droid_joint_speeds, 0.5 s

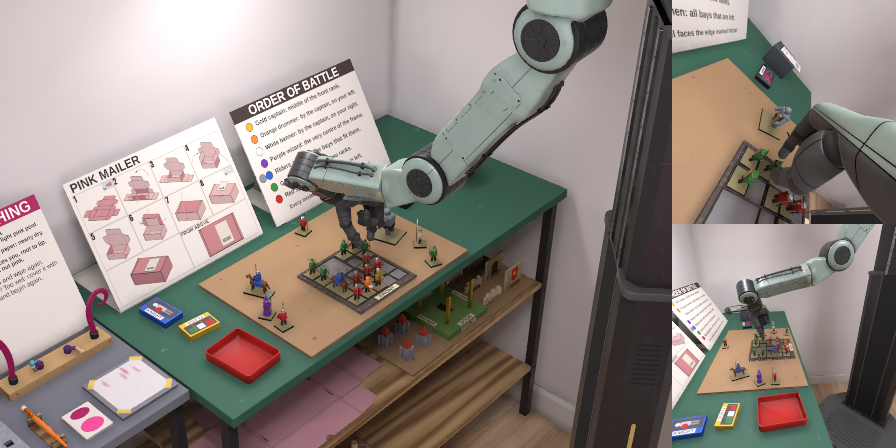R joints 35 27 49 -39 -94 97, 409 -395 67, -20 9 -98, -68 -73 7, 7, tips 19 38 148, 21 73 150, 9 54 76, -13 51 68. Torso joints 830. Base. Camera 287 1518 1370, 8 -83 -55, -100 -9 -1

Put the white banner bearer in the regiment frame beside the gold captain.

[0.16, -0.43, 0.86, -0.12, 0.16, -0.83, 0.92, 0.000, 0.000, 0.000, 0.000, 0.003, 0.000, -0.002, -0.001, 0.020, 0.000, -0.003, 0.022, 0.000, 0.000, 0.000, 0.000]
